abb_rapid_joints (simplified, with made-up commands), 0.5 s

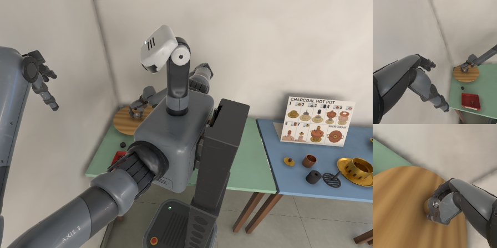R joints 12 83 -49 109 38 -26 46, 518 -377 828, 0 0 -100, 98 19 0, 38, tips 17 20 123, 26 74 125, 6 75 125, -14 43 57. L joints 37 96 26 129 131 -76 32, 362 149 1380, 0 -33 -94, -77 61 -21, 96, tips 17 13 122, 29 -106 123, 6 -107 125, -18 -107 121. Torso joints 695. Base. Camera -134 415 1678, 25 -69 -68, -92 -39 5
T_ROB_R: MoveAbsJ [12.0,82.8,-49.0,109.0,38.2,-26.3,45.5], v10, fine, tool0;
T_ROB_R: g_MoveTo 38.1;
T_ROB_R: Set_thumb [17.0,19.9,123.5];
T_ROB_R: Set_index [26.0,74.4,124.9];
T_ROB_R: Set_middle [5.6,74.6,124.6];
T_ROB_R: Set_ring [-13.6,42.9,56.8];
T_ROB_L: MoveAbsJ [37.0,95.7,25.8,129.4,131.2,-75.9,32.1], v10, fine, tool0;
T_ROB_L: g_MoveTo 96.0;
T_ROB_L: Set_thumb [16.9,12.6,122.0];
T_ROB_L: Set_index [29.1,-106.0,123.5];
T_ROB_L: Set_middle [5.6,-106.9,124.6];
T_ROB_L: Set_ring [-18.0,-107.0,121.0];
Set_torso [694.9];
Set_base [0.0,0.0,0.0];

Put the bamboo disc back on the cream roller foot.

T_ROB_R: MoveAbsJ [12.1,82.8,-49.1,108.9,38.3,-26.3,45.4], v10, fine, tool0;
T_ROB_R: g_MoveTo 46.6;
T_ROB_R: Set_thumb [16.9,14.0,123.2];
T_ROB_R: Set_index [26.7,79.8,125.0];
T_ROB_R: Set_middle [5.6,80.0,124.8];
T_ROB_R: Set_ring [-13.5,43.0,56.8];
T_ROB_L: Set_thumb [16.8,12.6,122.0];
